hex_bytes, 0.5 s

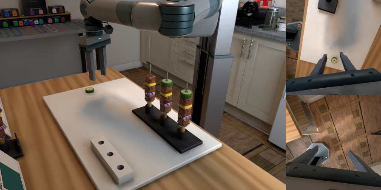R -214 202 1633, 0 100 0, -8 0 100, 128. L -178 384 927, 1 100 0, -55 1 -84, 56. Base. Camera 496, 1 46 89, 100 -1 0

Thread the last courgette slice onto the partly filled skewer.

8028068038008008000006087D19C080280473090F800800800
